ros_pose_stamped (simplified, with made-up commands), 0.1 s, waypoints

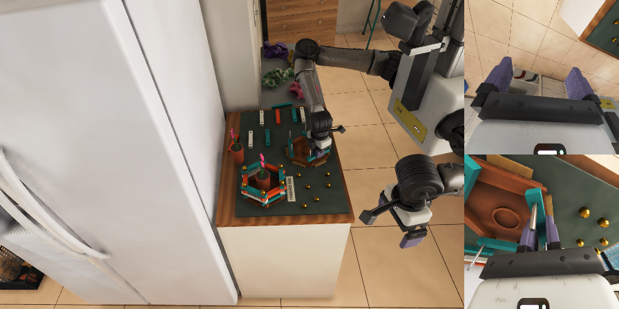R 424 -47 68, 0 0 -100, -32 95 0, 17. L 429 475 347, 0 0 -100, 0 -100 0, 94. Base. Camera 778 807 1036, 1 -70 -71, -98 15 -15
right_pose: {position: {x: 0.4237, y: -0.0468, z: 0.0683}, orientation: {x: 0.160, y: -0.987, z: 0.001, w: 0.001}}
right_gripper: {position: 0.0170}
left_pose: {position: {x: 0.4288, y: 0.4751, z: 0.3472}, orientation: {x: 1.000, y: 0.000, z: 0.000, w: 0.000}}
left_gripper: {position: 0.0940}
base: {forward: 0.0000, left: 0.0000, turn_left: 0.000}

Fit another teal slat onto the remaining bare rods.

right_pose: {position: {x: 0.4236, y: -0.0469, z: 0.0533}, orientation: {x: 0.160, y: -0.987, z: 0.003, w: -0.001}}
right_gripper: {position: 0.0110}
left_pose: {position: {x: 0.4289, y: 0.4751, z: 0.3473}, orientation: {x: 1.000, y: 0.000, z: 0.000, w: 0.000}}
base: {forward: -0.0002, left: -0.0003, turn_left: 0.000}
